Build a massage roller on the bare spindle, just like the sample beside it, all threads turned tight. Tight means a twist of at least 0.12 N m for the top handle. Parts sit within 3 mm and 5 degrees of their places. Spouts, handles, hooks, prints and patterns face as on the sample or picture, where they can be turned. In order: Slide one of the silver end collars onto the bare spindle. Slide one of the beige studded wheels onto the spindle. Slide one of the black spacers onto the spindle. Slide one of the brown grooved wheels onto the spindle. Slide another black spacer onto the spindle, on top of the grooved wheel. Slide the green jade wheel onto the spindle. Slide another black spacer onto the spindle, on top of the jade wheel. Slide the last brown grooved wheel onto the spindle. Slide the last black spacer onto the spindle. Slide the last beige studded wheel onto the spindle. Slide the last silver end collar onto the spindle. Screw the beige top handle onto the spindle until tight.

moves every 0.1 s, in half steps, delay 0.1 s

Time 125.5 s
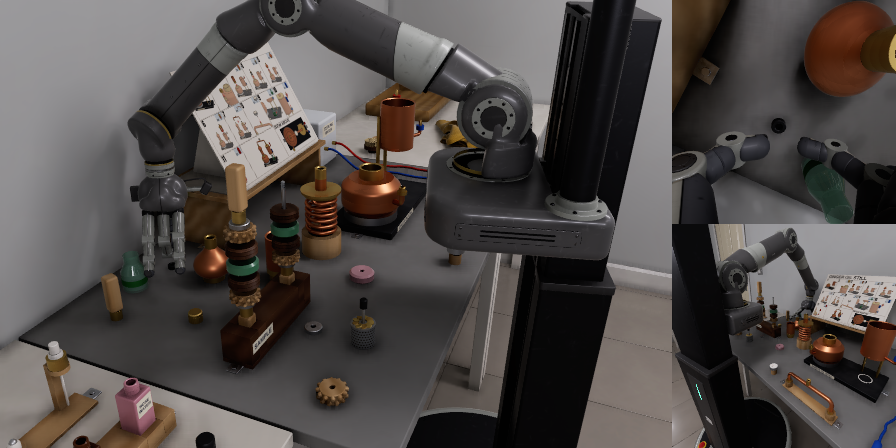C525 R407657547501600492517492402028t500473658i530624657m500524660r470623658e480526532

R502534502500504500500
R502528500
R500520500t500504500m500496500
R500514500m500495500
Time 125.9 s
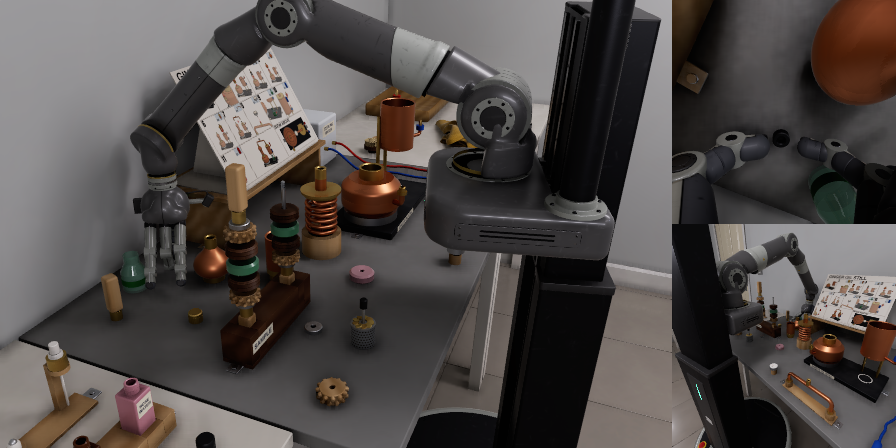C525 R407664548502600492515492401027t500473658i530624657m500524660r470623658e479531532

R500510500t500504500m500495500
Rt500504500m500495500
Rm500495500
Rt500504500m500495500
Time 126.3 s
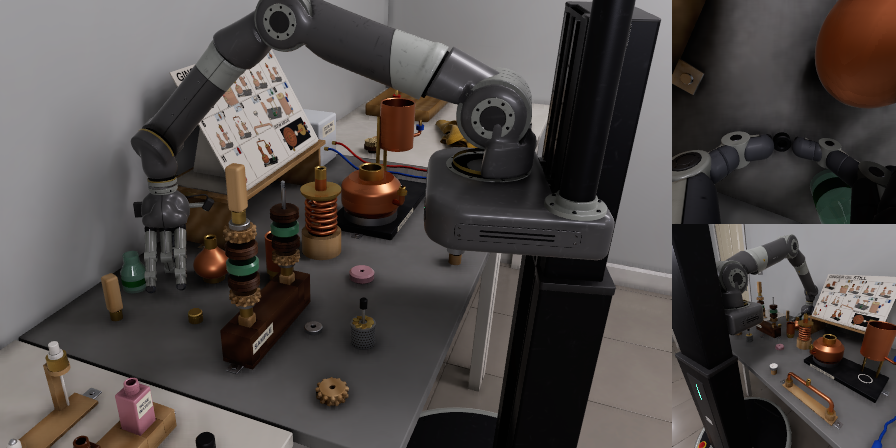C525 R407666548501600492515492401017t500478658i530624657m500518660r470623658e478532533

Rt500504500m500495500
Rt500500499m500499499
Rt500501498i500498502m500496497r500499500
Rt500502498i500496504m500495497r500497503
